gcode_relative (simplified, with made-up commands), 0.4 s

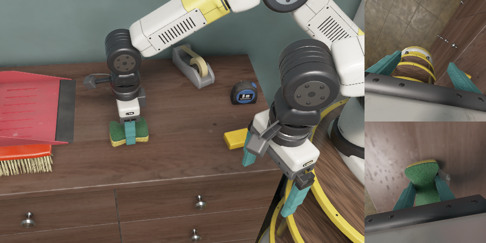R 634 -423 18, 0 -1 -100, -26 -97 1, 46. L 511 -49 201, 0 0 -100, 0 -100 0, 110. Camera 870 220 810, -35 -57 -74, -88 48 5

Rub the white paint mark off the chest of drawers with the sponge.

T1 G91 G1 X-21.1 Y-23.1 Z-0.3 A0.0 B0.0 C0.0 S43.6
T2 G91 G1 X0.3 Y0.3 Z0.3
